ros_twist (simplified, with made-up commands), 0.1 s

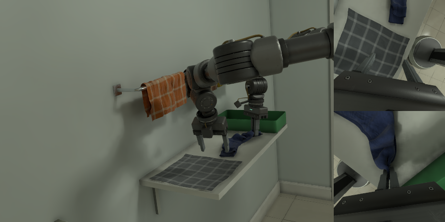R 600 -158 842, 6 9 -99, 85 -53 0, 5. L 598 228 911, 6 -33 -94, -98 -19 0, 76. Base. Camera 41 1253 1339, 57 -79 -23, -82 -56 -12

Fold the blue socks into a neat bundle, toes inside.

right_twist: {linear: {x: 0.000, y: 0.000, z: 0.000}, angular: {x: 0.00, y: 0.00, z: 0.00}}
right_gripper: {position: 0.023}
left_twist: {linear: {x: 0.000, y: 0.000, z: 0.000}, angular: {x: 0.00, y: 0.00, z: 0.00}}
left_gripper: {position: 0.076}
cmd_vel: {linear: {x: 0.000, y: 0.000}, angular: {z: 0.00}}
